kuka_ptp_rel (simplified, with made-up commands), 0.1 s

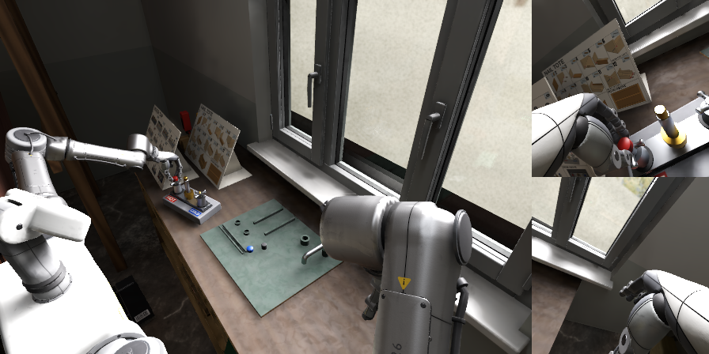R joints 85 109 -45 102 -89 98 -137, 455 -480 1224, 0 1 -100, 88 -48 0, 104, tips 9 -10 133, 25 112 135, 7 113 135, -11 113 131. L joints 98 103 -119 113 64 -35 59, 581 563 916, 1 -3 -100, -98 -22 0, 18, tips 16 -33 135, 26 -67 136, 7 -67 135, -11 -47 60. Torso joints 620. Base. Camera 101 -566 1690, 55 61 -57, 71 -70 -5

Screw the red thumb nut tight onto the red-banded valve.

L: PTP_REL {A1 -0.02, A2 -0.07, A3 0.08, A4 0.10, A5 -0.12, A6 -0.12, A7 0.22}
L: GRIP(3.0)
